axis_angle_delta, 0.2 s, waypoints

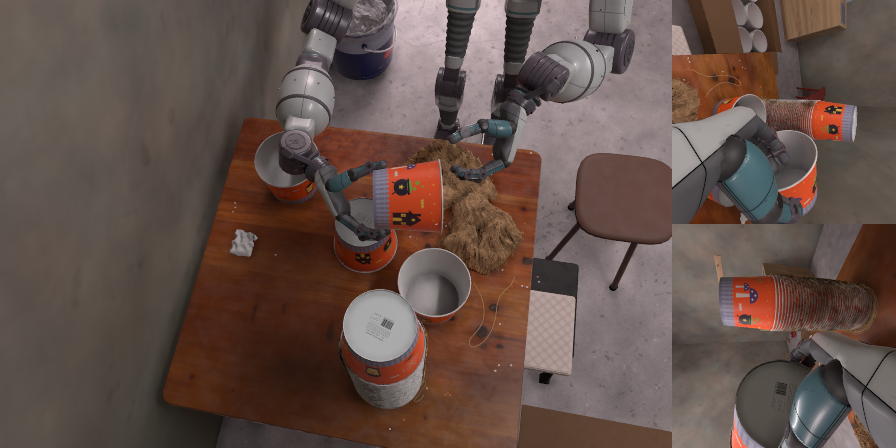R 801 -192 351, -1 95 33, 86 18 -49, 119, tips 10 -16 149, 30 131 148, 5 132 148. L 709 -35 418, 49 -86 12, -66 -28 70, 48, tips 21 -18 153, 30 -86 155, 6 -87 155. Camera 1406 -39 1619, -38 -17 -91, -20 98 -10

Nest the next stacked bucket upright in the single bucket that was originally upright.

right position: 0.0 0.0 0.1; thumb: 0.0 0.1 0.0; index: 0.0 -0.3 0.1; middle: 0.0 0.0 0.0
left position: 0.0 -0.1 0.0; rotation: -0.17 -0.51 -0.85 0.3; gripper: 4.0; thumb: 0.0 -0.8 0.0; index: 0.0 0.0 0.0; middle: 0.0 0.0 0.0
